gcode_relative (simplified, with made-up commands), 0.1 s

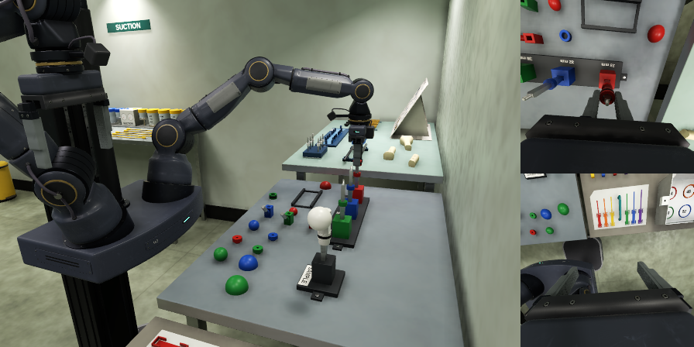R 271 -330 1159, 0 0 -100, 0 -100 0, 110. L 607 419 953, 0 0 -100, 0 100 0, 27. Base. Camera 769 -735 1294, -38 87 -31, 92 39 -4

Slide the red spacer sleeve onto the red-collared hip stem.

T2 G91 G1 X0.0 Y-0.4 Z-6.0 A0.0 B0.0 C0.0 S0.2
